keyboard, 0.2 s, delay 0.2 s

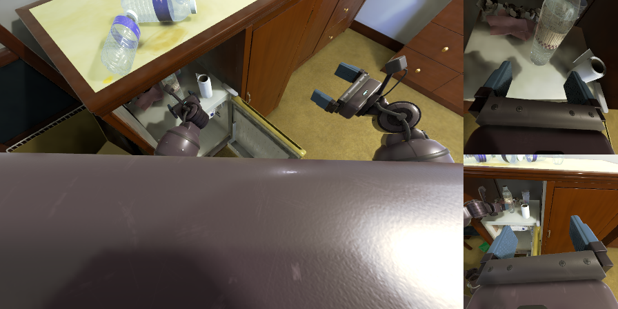R 272 329 342, -68 8 72, 70 -22 68, 94. L -213 533 447, -51 42 74, 79 -11 61, 94. Camera 1269, 0 93 36, 100 0 0

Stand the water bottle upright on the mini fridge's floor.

L> a1 w3 j1
